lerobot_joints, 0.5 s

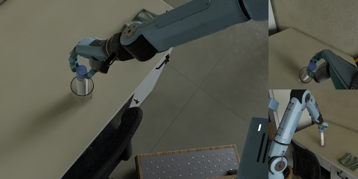R joints -43 31 25 111 82 -8 -65, 495 534 934, -20 22 -96, 69 72 2, 25, tips 14 27 124, 24 67 125, 6 67 125, -10 43 56, -22 42 51. Torso joints 574. Camera 90 551 1750, 37 -18 -91, -13 -98 14
{"j1.pos": -43.0, "j2.pos": 31.1, "j3.pos": 25.2, "j4.pos": 110.7, "j5.pos": 81.9, "j6.pos": -8.1, "j7.pos": -65.5, "grip.pos": 26, "thumb_x.pos": 14.3, "thumb_y.pos": 27.2, "thumb_z.pos": 124.2, "index_x.pos": 23.9, "index_y.pos": 67.1, "index_z.pos": 125.3, "middle_x.pos": 5.7, "middle_y.pos": 67.1, "middle_z.pos": 124.6, "ring_x.pos": -9.9, "ring_y.pos": 43.1, "ring_z.pos": 55.9, "little_x.pos": -21.9, "little_y.pos": 41.7, "little_z.pos": 50.7, "t1.pos": 574.4}

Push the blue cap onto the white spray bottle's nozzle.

{"j1.pos": -39.9, "j2.pos": 33.6, "j3.pos": 29.5, "j4.pos": 111.2, "j5.pos": 71.8, "j6.pos": -11.0, "j7.pos": -57.2, "grip.pos": 10, "thumb_x.pos": 18.3, "thumb_y.pos": 55.1, "thumb_z.pos": 114.2, "index_x.pos": 21.7, "index_y.pos": 52.5, "index_z.pos": 120.9, "middle_x.pos": 5.5, "middle_y.pos": 54.7, "middle_z.pos": 119.6, "ring_x.pos": -10.2, "ring_y.pos": 42.6, "ring_z.pos": 55.7, "little_x.pos": -21.5, "little_y.pos": 41.8, "little_z.pos": 50.6, "t1.pos": 575.6}
